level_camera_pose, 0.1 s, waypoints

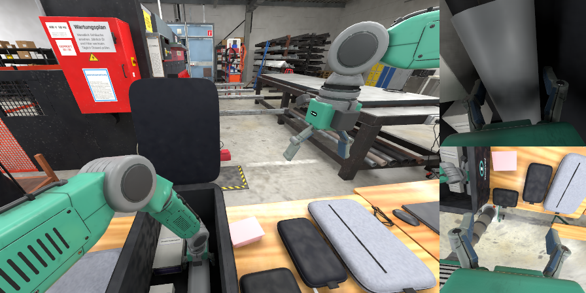R 226 207 310, 0 100 0, 100 0 7, 116. L -84 725 315, 0 100 0, 99 0 11, 98. Base. Camera 1519, 0 49 87, 100 0 0
R557552328500600500600500507116 L479681329500600500599500511098 B500500500

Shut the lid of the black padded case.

R556552328500600501600500507116 L479652328
